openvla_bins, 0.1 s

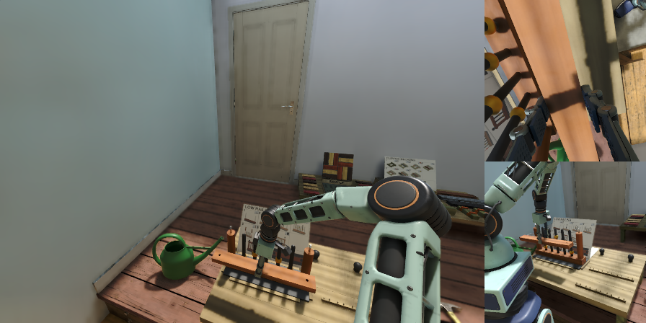R 76 447 690, -12 90 42, -32 36 -87, 49. Base. Camera 1066, 0 -94 -34

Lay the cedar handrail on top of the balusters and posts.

132 110 130 128 126 129 73 128 128 128
